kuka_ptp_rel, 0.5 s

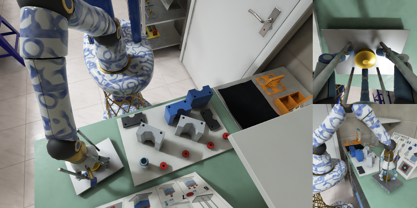R joints 27 38 4 104 -4 38 86, 485 -187 857, 0 0 -100, -29 -96 0, 62, tips 0 -39 147, 34 20 146, -34 20 146. Torso joints 539. Base. Camera 671 -16 1535, -46 19 -87, 33 94 3

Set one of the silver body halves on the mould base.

PTP_REL {A1 0.05, A2 -8.21, A3 0.02, A4 -1.68, A5 1.32, A6 9.83, A7 -1.07}
GRIP(62.2)
